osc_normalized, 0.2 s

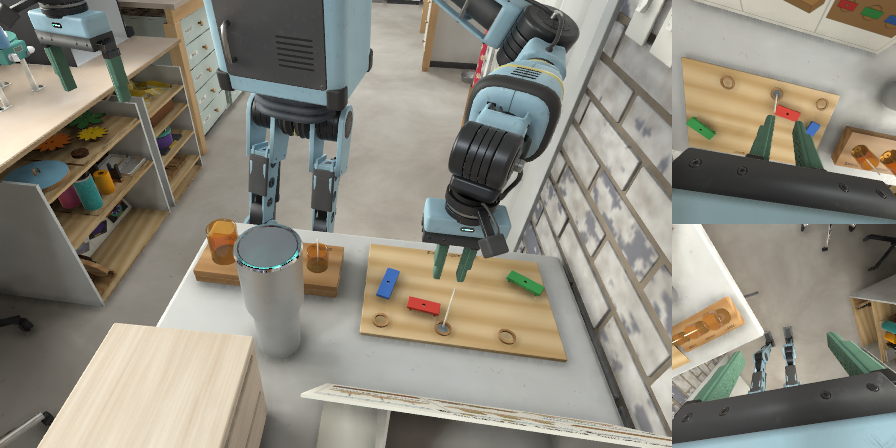R 418 -155 332, 0 0 -100, 0 -100 0, 110. L 442 489 151, 1 -1 -100, 22 -98 2, 25. Base. Camera 915 471 620, -71 -26 -65, -35 94 2

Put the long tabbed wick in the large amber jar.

[0.000, 0.000, 0.000, 0.000, 0.000, 0.000, -1.00, 0.006, 0.079, -0.054, 0.000, 0.000, 0.000, 0.54, 0.000, 0.000, 0.000]
